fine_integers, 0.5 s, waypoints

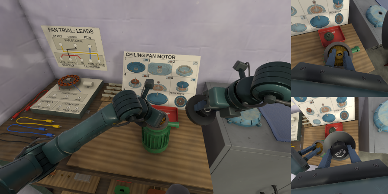R 471 -109 255, 47 31 -83, 27 -94 -19, 48. L 472 47 181, 58 -31 -75, -47 -88 -1, 23. Base. Head 12 40. Camera 113 17 576, 75 15 -64, 20 -98 0
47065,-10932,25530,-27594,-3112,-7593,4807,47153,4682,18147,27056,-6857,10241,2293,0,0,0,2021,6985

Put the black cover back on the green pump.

47042,-10941,25592,-27588,-3114,-7605,3871,47168,4676,18216,27100,-6870,10176,4191,-23,-12,-1,2024,6983
